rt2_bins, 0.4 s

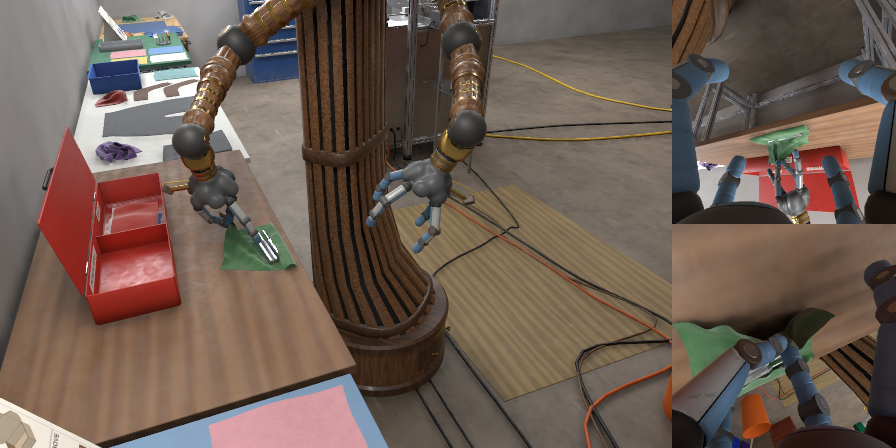R -171 -620 935, -9 35 -93, 23 92 32, 0, tips 0 -8 181, 116 0 177, 1 5 181, -115 0 177. L 272 -496 972, -49 -15 -86, 79 -50 -36, 160, tips 0 89 179, 90 0 179, 0 -90 179, -90 0 179. Base. Camera 654 -1505 1599, -42 75 -51, 88 47 -3

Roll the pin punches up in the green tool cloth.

0 141 144 135 124 129 128 255 128 128 128 128 128 128 128 128 128 128 128 128 128 128 128 128 128 128 47 128 128 128 128 128 128 128 128 128 128 128 128 128 128 128
